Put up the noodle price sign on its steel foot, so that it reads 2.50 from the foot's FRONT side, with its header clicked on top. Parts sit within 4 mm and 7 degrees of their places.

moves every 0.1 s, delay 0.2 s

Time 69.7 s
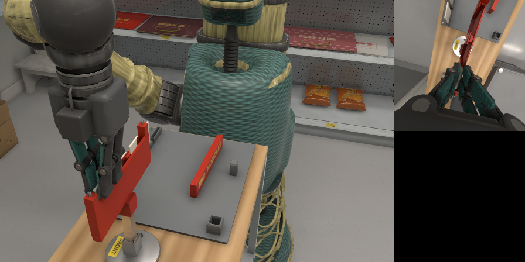C534 R464592357501600500596499472019e413572459

R501495501
R501487501
R499480506
R496479515
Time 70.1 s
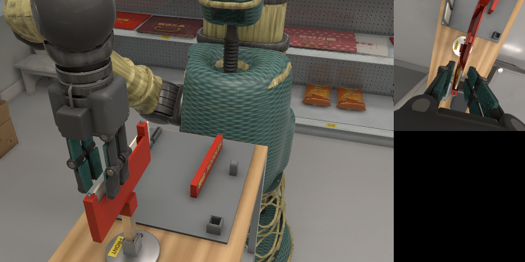C534 R464590357501600500596499472030e414572459

R492486527
R488498540
R486509547
R486515549
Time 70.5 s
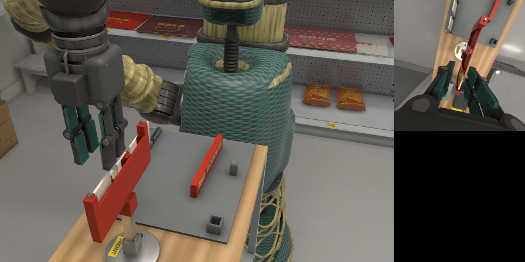C534 R462584366500600499596499472030e412569464

R487522546e464504537
R489530541e466507534
R490539534
R492546527
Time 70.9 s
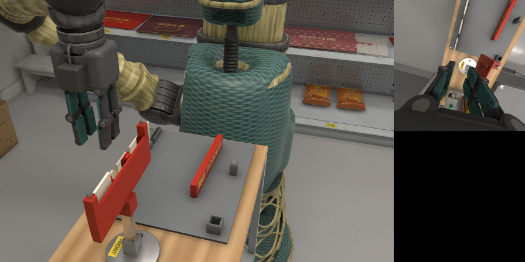C534 R456592386500600499596500472030e396569480

R494549519
R497548512
R499544507
R499537504
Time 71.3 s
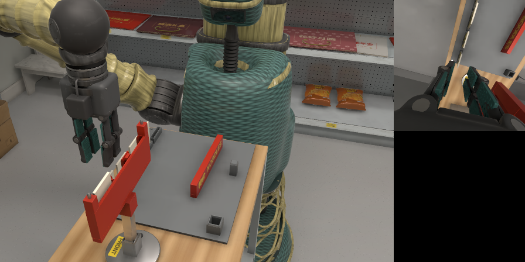C534 R453611397500600499596500472030e382576490

R500528501
R500519500
R501511501
R500505501
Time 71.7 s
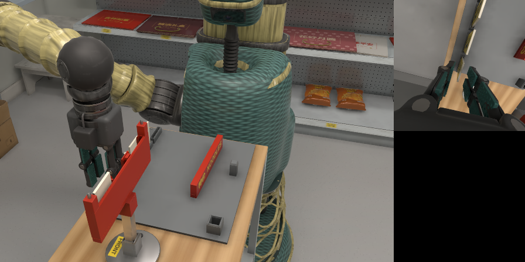C534 R453626398500600500596500472030e377581490

hold
hold
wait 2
R501499500501500500470
hold
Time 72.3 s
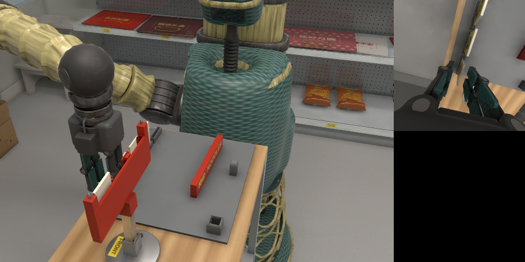C534 R453628398501600500596499472030e376582490

R500500499500500500500
R500500500
hold
hold
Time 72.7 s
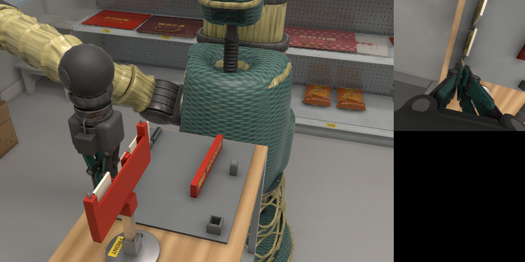C534 R453628398501600500596499472003e376582490

R500499500
R500492500
R501482500
R502470499
R504461497e515484501
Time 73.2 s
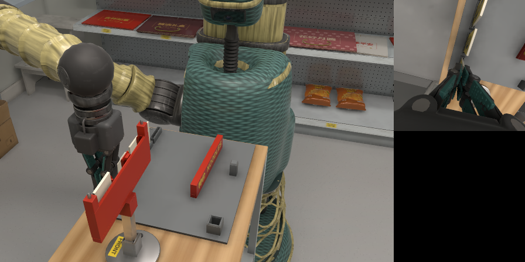C534 R453627398501600500596499472003e376582490

R506454494
R510450492
R513451489501501500500
R515451487
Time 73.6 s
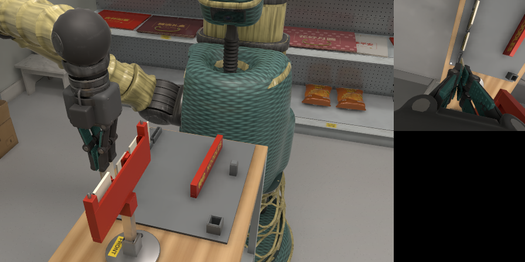C534 R454611397501600500596499472003e382576490

R517452485
R518454485
R519455484
R518456484501500500500e539484483
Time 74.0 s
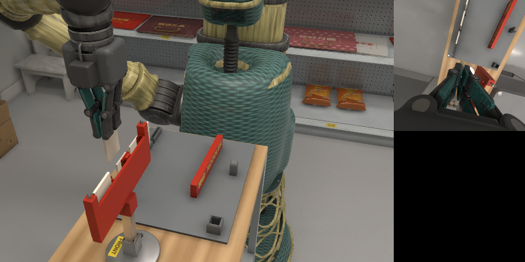C534 R460590392501600501596499471003e394569484

R517462485
R515470487
R512483489
R510495491
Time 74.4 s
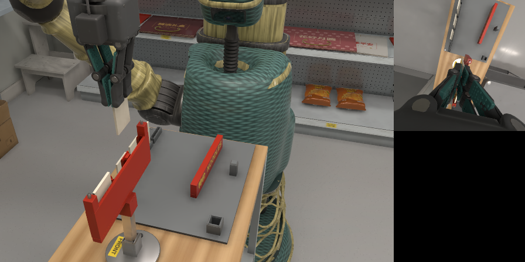C534 R467571385502600503596499471003e410562477

R506506494
R502511497
R500508499
hold
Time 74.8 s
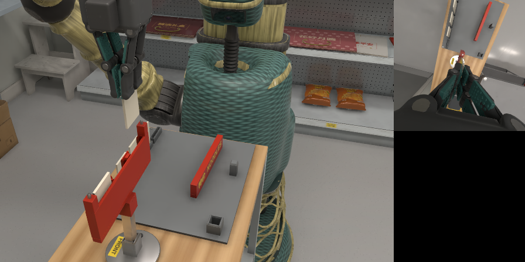C534 R471567381501600503596500471003e416561473

R501500500
hold
R500501500
R500503500
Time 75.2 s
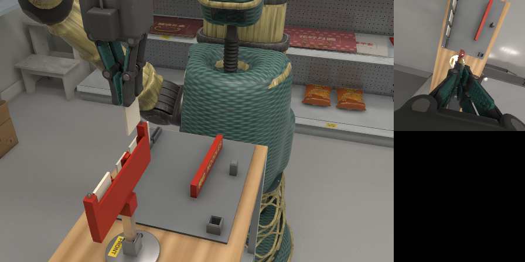C534 R471569381501600502596499471003e415562473

R500506499
R500513499500499500500
R500520500
R500519501
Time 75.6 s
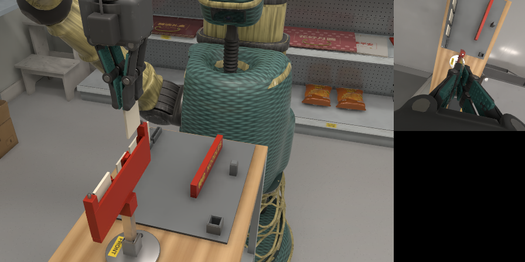C534 R471572381501600502596499471003e414562473

R501516501
R501518502
R500523502499500500500
R500525502e489503506
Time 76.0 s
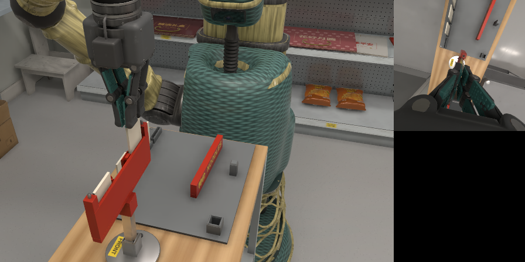C534 R471580381501600502596500472003e410564473

R501524502498500500500e490502506
R501517502e492503503
R500510501
R501504500
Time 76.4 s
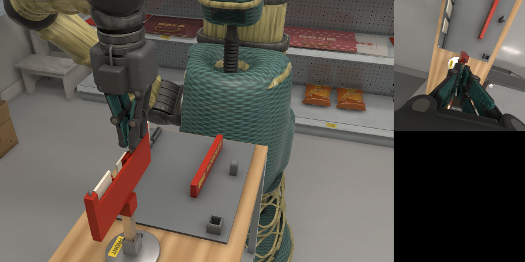C534 R472590382501600500596499472003e405566475

hold
hold
R500500500
R500500500500500501524
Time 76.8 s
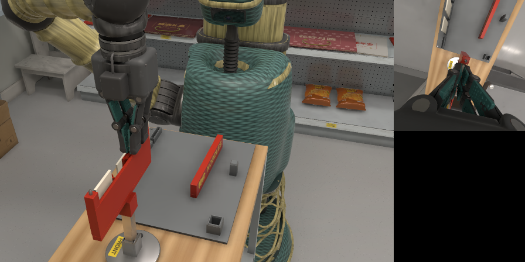C534 R472592382501600500596499472003e404567475

hold
hold
hold
R500498500
R501491500
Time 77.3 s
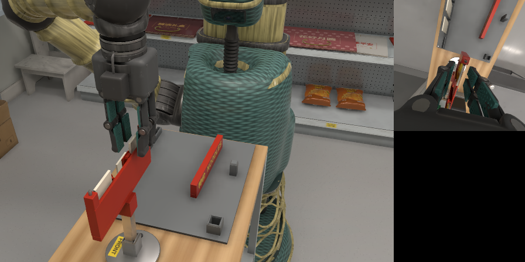C534 R472592382500600500596500472030e404567475

R501481501
R500469505
R499464510
R497471518
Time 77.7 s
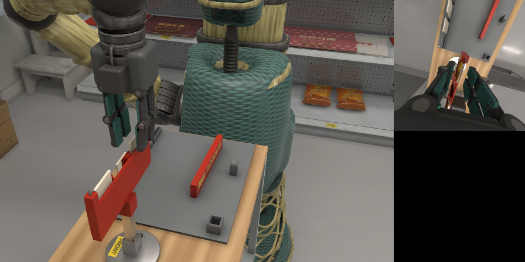C534 R472588382500600500596500472030e405566475

R495485526
R492505536
R492520542e469503533
R491530543e467507533
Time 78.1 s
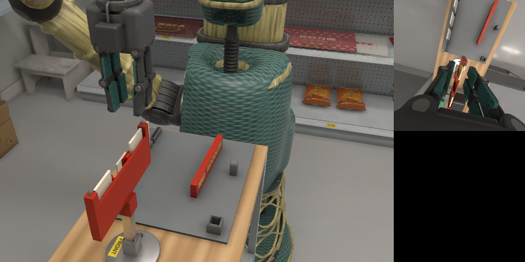C534 R470577389500600500596500472030e406563480

R492535541e467511531
R492539539
R493539539501500499500
R493541537
